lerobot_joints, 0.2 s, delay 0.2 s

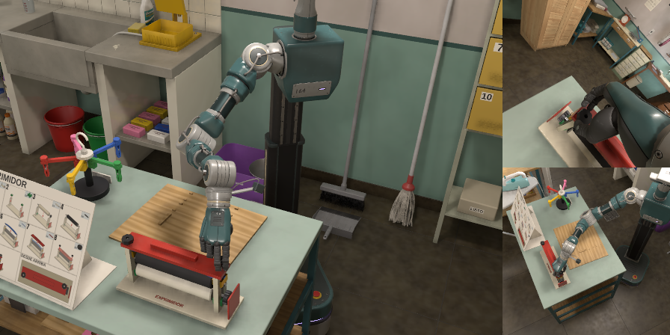R joints 40 43 -19 79 34 -73 23, 658 -394 174, 3 1 -100, 96 -29 3, 30, tips 21 29 123, 23 74 125, 6 74 125, -10 40 66, -22 39 59. Torso joints 815. Base. Camera 1715 -591 1171, -81 20 -55, 23 97 2
{"j1.pos": 40.5, "j2.pos": 43.3, "j3.pos": -19.2, "j4.pos": 78.8, "j5.pos": 34.3, "j6.pos": -72.8, "j7.pos": 23.2, "grip.pos": 31, "thumb_x.pos": 21.5, "thumb_y.pos": 28.9, "thumb_z.pos": 123.0, "index_x.pos": 23.3, "index_y.pos": 74.0, "index_z.pos": 125.1, "middle_x.pos": 6.3, "middle_y.pos": 74.0, "middle_z.pos": 124.8, "ring_x.pos": -9.8, "ring_y.pos": 40.4, "ring_z.pos": 65.6, "little_x.pos": -21.6, "little_y.pos": 39.3, "little_z.pos": 59.5, "t1.pos": 814.9, "forward.pos": 0.0, "left.pos": 0.0, "turn_left.pos": 0.0}

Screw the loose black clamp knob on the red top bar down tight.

{"j1.pos": 40.4, "j2.pos": 43.4, "j3.pos": -19.1, "j4.pos": 78.8, "j5.pos": 34.4, "j6.pos": -72.9, "j7.pos": 23.2, "grip.pos": 41, "thumb_x.pos": 14.8, "thumb_y.pos": 19.2, "thumb_z.pos": 124.2, "index_x.pos": 23.4, "index_y.pos": 73.2, "index_z.pos": 125.1, "middle_x.pos": 6.2, "middle_y.pos": 74.1, "middle_z.pos": 124.8, "ring_x.pos": -9.8, "ring_y.pos": 40.4, "ring_z.pos": 65.7, "little_x.pos": -21.4, "little_y.pos": 39.4, "little_z.pos": 59.6, "t1.pos": 814.9, "forward.pos": -0.1, "left.pos": 0.0, "turn_left.pos": 0.0}
